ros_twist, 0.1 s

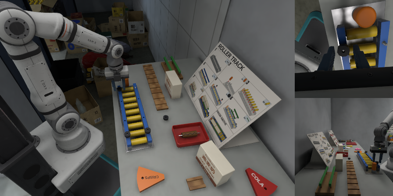R 361 -58 68, 0 0 -100, 69 -73 0, 37. Base. Camera -152 -588 683, 60 41 -69, 56 -83 -1

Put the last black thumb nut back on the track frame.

twist: {linear: {x: -0.007, y: -0.106, z: 0.099}, angular: {x: 0.00, y: 0.01, z: 0.68}}
gripper: {position: 0.037}
cmd_vel: {linear: {x: 0.000, y: 0.000}, angular: {z: 0.00}}
